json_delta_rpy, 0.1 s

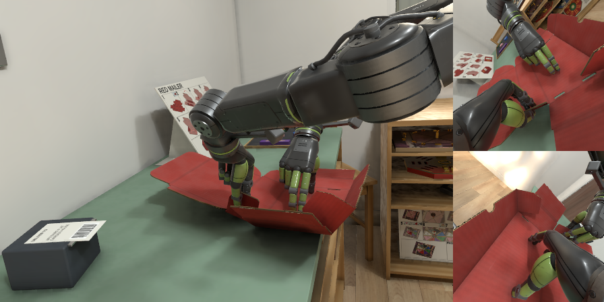R 465 -11 795, 9 2 -100, 11 99 3, 96, tips 16 -13 122, 24 106 124, 7 106 125, -10 40 66, -21 39 60. L 575 119 840, 13 1 -99, 3 100 1, 0, tips 15 -38 124, 24 -51 126, 7 -54 125, -10 -40 65, -21 -39 59. Base. Camera 327 803 1132, 35 -90 -25, -94 -34 -10

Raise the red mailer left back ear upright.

{"right": {"grip": 0.93, "middle": {"middle_x": -1.0, "middle_y": 0.2, "middle_z": 0.7}}, "left": {"thumb": {"thumb_x": -0.1, "thumb_y": 1.3, "thumb_z": 1.3}, "ring": {"ring_x": 0.0, "ring_y": 0.0, "ring_z": -1.3}, "little": {"little_x": 0.6, "little_y": 0.0, "little_z": -1.2}}}
